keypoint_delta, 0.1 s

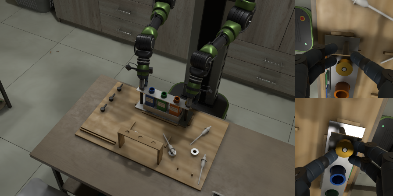R -7 1141 1148, 1 100 6, 15 -6 99, 18, tips 0 -17 145, 12 21 147, -12 14 146. L 227 1143 1030, 6 100 4, -47 7 -88, 20, tips 0 19 145, 12 -18 147, -12 -18 147. Base. Camera 1298, 1 73 68, 100 -1 0

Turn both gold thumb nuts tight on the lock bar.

R498500499500500504498500495t500499500i500495499m500502500 L489499503487500493497500509t500510502i500500500m500500500 B500500500
